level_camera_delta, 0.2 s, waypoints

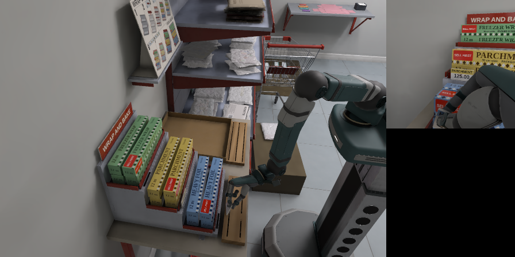R 142 863 616, -40 66 -63, -91 -33 24, 0, tips 15 39 125, 16 54 126, 7 44 65. Base. Camera 1845, 0 62 78, 100 1 0

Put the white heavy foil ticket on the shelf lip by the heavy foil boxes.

R485530490492500509501t501508498i501492497m500500500 B500500500
